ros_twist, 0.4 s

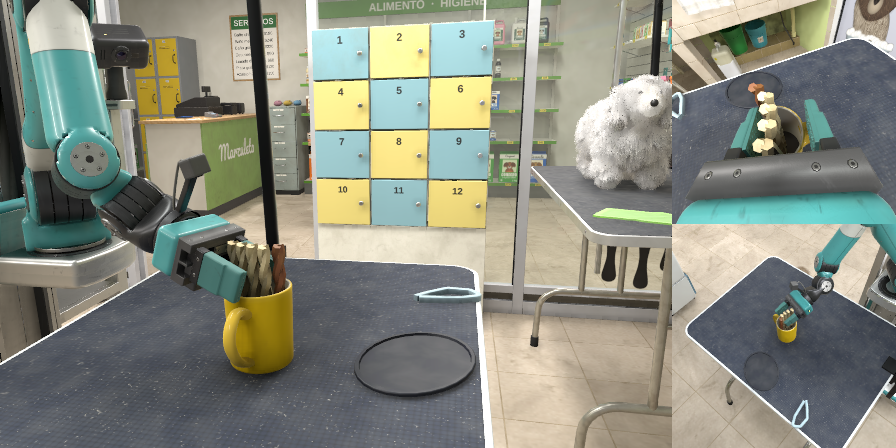R 668 -344 113, 90 -26 -34, -26 -96 4, 49. Camera 897 -882 308, -22 95 -23, 97 22 -2

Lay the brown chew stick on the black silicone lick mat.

twist: {linear: {x: 0.012, y: 0.019, z: 0.016}, angular: {x: -0.05, y: -0.45, z: 0.02}}
gripper: {position: 0.030}
